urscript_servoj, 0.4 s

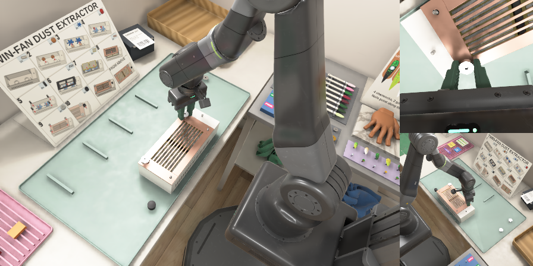R joints 7 39 103 0 37 -165, 462 -119 93, 0 0 -100, 39 92 0, 24. Torso joints 470. Base. Camera 205 380 790, 21 -54 -82, -85 -51 12
servoj([0.1308, 0.6891, 1.8021, -0.0029, 0.6510, -2.8740])
rq_move(200)
set_torso([0.470])
set_base([0.000, 0.000, 0.0000])

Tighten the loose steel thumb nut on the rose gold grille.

servoj([0.1308, 0.6881, 1.8012, 0.0013, 0.6528, -2.1689])
rq_move(233)
set_base([0.000, 0.000, 0.0003])
